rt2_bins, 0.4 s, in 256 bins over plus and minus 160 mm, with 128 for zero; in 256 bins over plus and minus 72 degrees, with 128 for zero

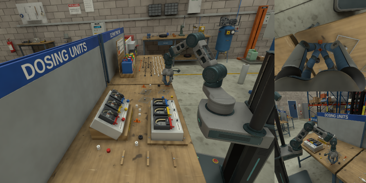R 412 -437 49, 0 0 -100, 75 67 0, 8, tips 0 -14 157, 14 0 157, 0 14 158, -14 0 158. Base. Camera 318 803 612, 27 -84 -46, -96 -28 -5

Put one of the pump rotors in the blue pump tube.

0 131 199 152 129 128 168 255 128 128 128 128 128 128 128 128 128 128 128 128 128 128 128
